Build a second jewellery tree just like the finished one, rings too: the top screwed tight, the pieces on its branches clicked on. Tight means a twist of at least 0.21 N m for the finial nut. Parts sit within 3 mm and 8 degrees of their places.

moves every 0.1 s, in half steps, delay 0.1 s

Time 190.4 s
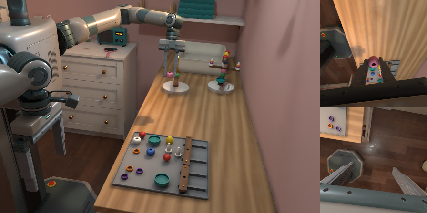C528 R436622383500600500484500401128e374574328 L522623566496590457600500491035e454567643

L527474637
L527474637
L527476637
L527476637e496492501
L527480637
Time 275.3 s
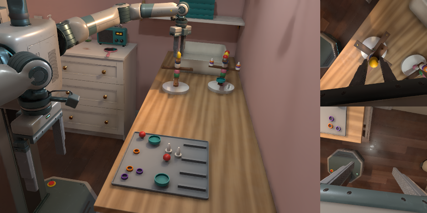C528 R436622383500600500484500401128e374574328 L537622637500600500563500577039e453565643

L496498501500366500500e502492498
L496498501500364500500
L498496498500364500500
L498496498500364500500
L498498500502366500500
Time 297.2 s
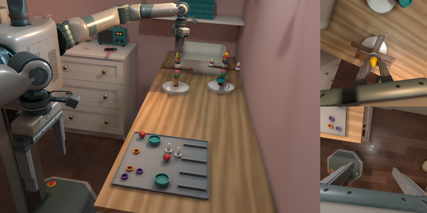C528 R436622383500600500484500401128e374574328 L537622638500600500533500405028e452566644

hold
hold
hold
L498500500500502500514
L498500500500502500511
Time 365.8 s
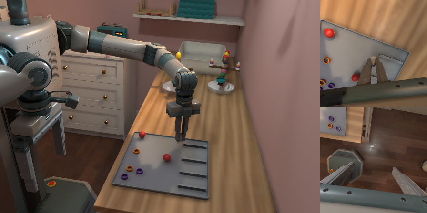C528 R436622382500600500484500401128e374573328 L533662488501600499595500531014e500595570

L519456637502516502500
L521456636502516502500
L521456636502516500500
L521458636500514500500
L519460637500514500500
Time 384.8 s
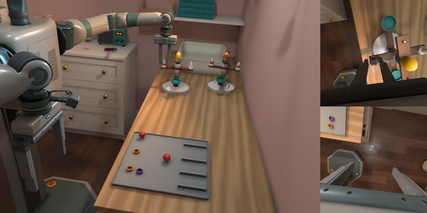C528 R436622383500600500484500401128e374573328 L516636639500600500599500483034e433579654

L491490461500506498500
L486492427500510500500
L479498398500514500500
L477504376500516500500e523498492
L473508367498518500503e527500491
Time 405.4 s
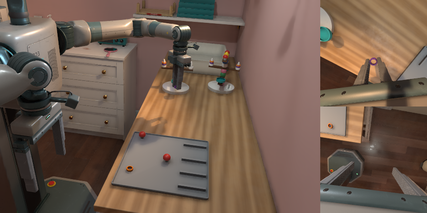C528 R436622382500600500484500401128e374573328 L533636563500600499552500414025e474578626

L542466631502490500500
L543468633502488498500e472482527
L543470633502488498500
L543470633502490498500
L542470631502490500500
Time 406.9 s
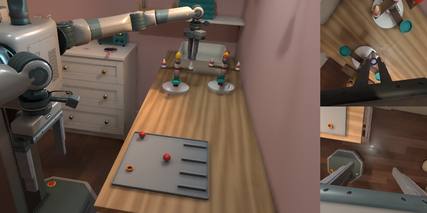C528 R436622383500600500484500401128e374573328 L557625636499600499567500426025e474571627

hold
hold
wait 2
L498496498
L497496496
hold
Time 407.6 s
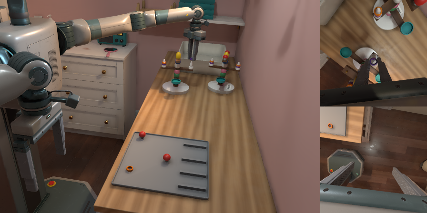C528 R436622383500600500484500401128e374573328 L557625636500600500568500426025e473571627

L497498496
hold
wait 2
L498506498
L495516497
L495526497
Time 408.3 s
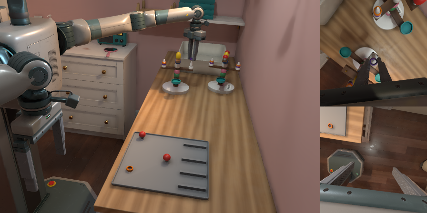C528 R436622383500600500484500401128e374573328 L557626636500600500568500426025e473572627

L496532499
L498532500
L498532500
L498530498
L498528498
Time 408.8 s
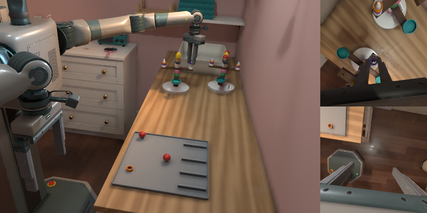C528 R436622383500600500484500401128e374573328 L557632635500600500568500426025e473575628

L498518498
hold
hold
hold
L498498500500500500515
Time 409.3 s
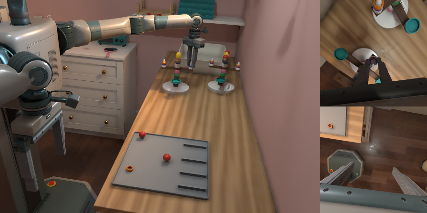C528 R436622383500600500484500401128e374573328 L557636635500600500568500426025e472576628

L498498500500500500510
hold
hold
L498494498
L495476493
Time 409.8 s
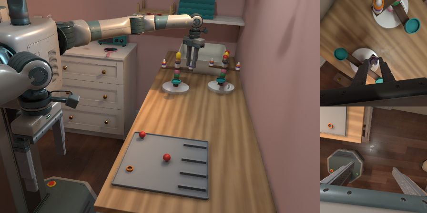C528 R436622383500600500484500401128e374573328 L557636635500600500568500426035e472576628

L491456483
L480438455
L467432424
L456442396e479480520
L449458379498500500503
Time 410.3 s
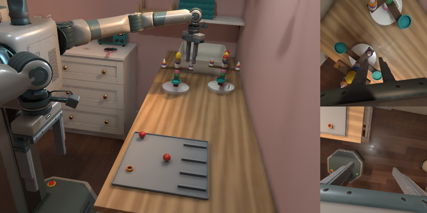C528 R436622383500600500484500401128e374573328 L554626627500600501568500426035e470574630

L446476369
L443488368
L445496365
L443504366
L445508365
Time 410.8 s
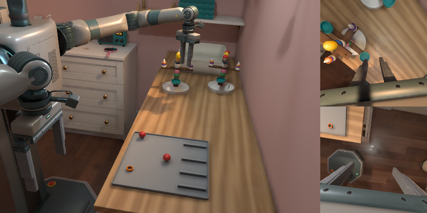C528 R436622383500600500484500401128e374574328 L542622597501600501568500426038e467573633

L445512365
L445514365e530504473
L445518365e533500468
L445520365
L445524365
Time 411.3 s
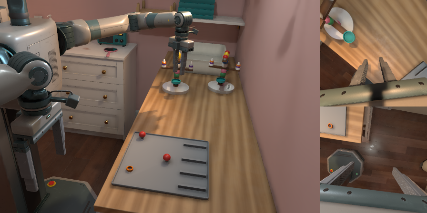C528 R436622382500600500484500401128e374573328 L531626569501600500568500426038e472573629

L445524367
L445524367
L445524367
L446526369
L446528369e555510420
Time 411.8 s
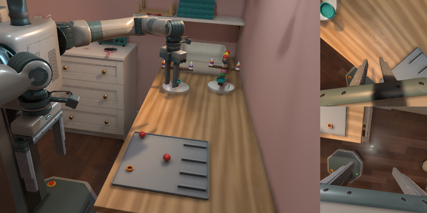C528 R436622382500600500484500401128e374573328 L520631541500600500568500426038e483576616

L446530371e554510414
L446530371e555510404
L446532371e552514400
L448532371e549514394
L448532371
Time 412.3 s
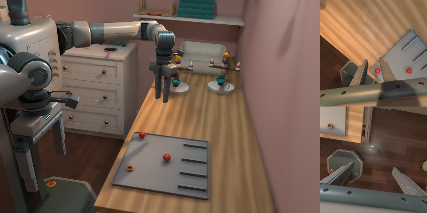C528 R436622382500600500484500401128e374573328 L509638513500600500568500426038e494578596

L448532373
L446534373
L446536373
L446536373
L448538373
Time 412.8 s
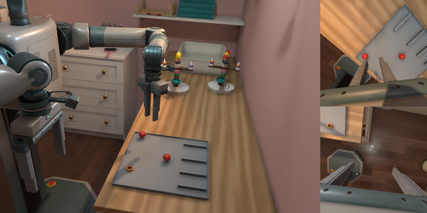C528 R436622382500600500484500401128e374573328 L499645486500600500568500426038e501582571

L448538373
L448540375
L448540375
L449542377
L450542385
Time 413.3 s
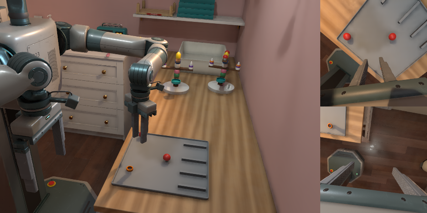C528 R436622382500600500484500401128e374573328 L488654459500600500568500426038e502588543

L460538407
L471530434
L484518464
L491508485
hold
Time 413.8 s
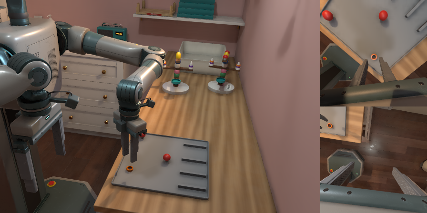C528 R436622382500600500484500401128e374573328 L482660445500600500568500427038e499592528

hold
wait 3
L499498504
hold
hold
hold
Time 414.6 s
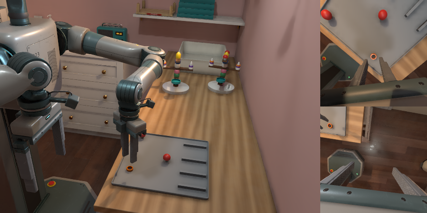C528 R436622382500600500484500401128e374573328 L482660445500600500568500426038e499592529

L501512504
L501528504
L501552504502500500500
L499562504
L498560502
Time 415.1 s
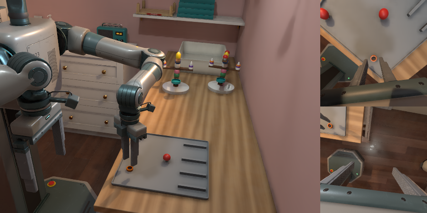C528 R436622382500600500484500401128e374573328 L483668445500600501568500426038e498596529

L498548502
L498528502
L498512502
hold
L498498502498500500472
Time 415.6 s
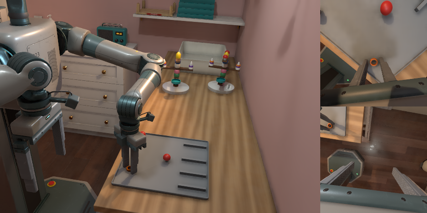C528 R436622382500600500484500401128e374573328 L483674445500600501568500426038e497600529

hold
L498498502
L498498500500500500500
L501496504
L505486517
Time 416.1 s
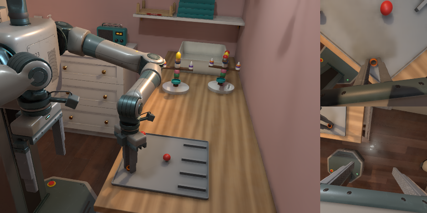C528 R436622382500600500484500401128e374573328 L483674445500600500568500426025e497600529

L513476538
L526464569
L537458597
L544454616
L545454624
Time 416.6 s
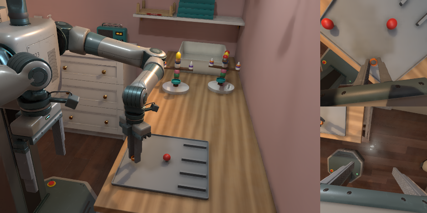C528 R436622382500600500484500401128e374573328 L488667460500600500568500426025e501596544

L548454628
L548456628
L548458628
L548458628
L548460628
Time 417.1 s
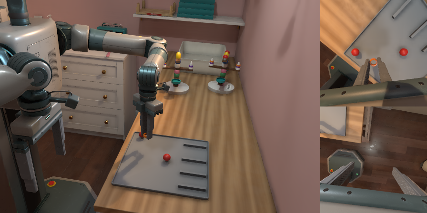C528 R436622382500600500484500401128e374573328 L499658486500600500568500426025e501589571

L548460630
L548460630e467466619
L546460630
L548460628
L548462628
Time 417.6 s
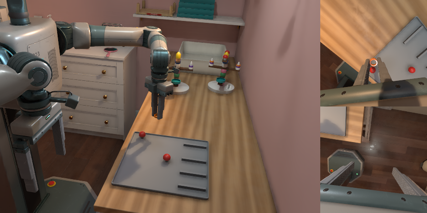C528 R436622382500600500484500401128e374573328 L508651510500600500568500426025e495584592

L548462628
L548464630
L548462630
L548464630
L548464630
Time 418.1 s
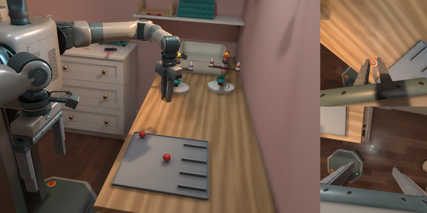C528 R436622382500600500484500401128e374573328 L520643540500600500568500426025e482579616

Re504502499 L548466630e451480561
L548464630
L548464630
L548466628
L550466629
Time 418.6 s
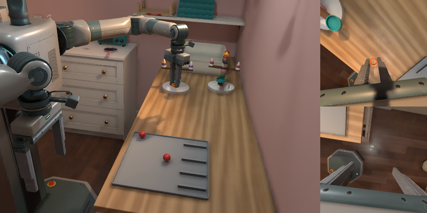C528 R436622383500600500484500401128e374573328 L530636567500600500568500426025e472576629

L548468630
L548468630
L548468628
L548470630e488486510
L550470629e496484503
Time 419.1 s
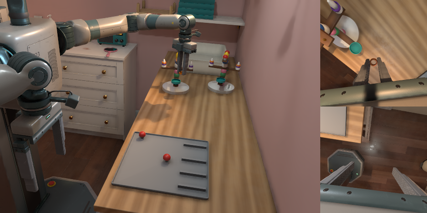C528 R436622383500600500484500401128e374573328 L541629594499600499568500426025e467574634

L550472629e500482498
L548474630
L548476630
L548482628
L547488622
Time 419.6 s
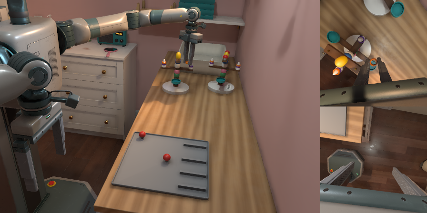C528 R436622383500600500484500401128e374572328 L551624622499600499568500426025e468571632

L539500599
L528508570
L515508538
hold
hold
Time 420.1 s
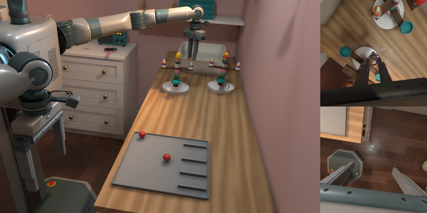C528 R436622383500600500484500401128e374572328 L557625636500600500568500426025e473570627

hold
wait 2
L498500498
L497498496
L497498496
hold
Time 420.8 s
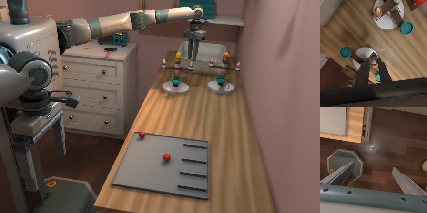C528 R436622383500600500484500401128e374572328 L557625636500600500568500426025e473570627

hold
L498508500
L498520500
L498530500
L498534500
L498532498
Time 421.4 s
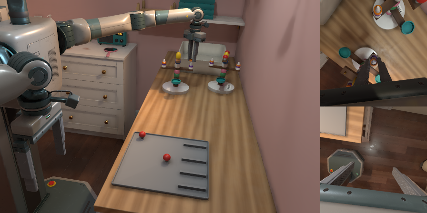C528 R436622383500600500484500401128e374572328 L557629636500600500568500426025e473572627

L498530498
L498520498
hold
hold
hold
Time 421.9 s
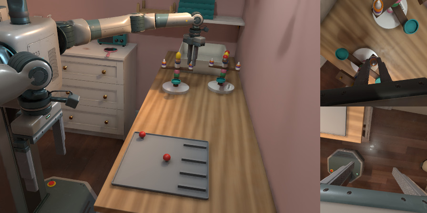C528 R436622383500600500484500401128e374572328 L557634636500600500568500426025e473574628

L498498500500500500515
L498498500500500500510
hold
hold
hold
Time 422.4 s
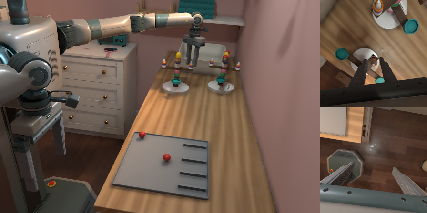C528 R436622383500600500484500401128e374572328 L558634636500600500568500426040e473574628

hold
L498494498
L498482498
L495466495
L492460477
